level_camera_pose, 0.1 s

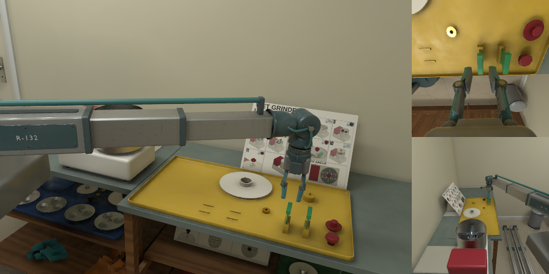R 283 527 886, 0 100 0, 94 0 -34, 32. Base. Camera 654, 2 37 93, 100 -5 0
R571632472500600500594500466032 B500500500

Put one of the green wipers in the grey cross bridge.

hold
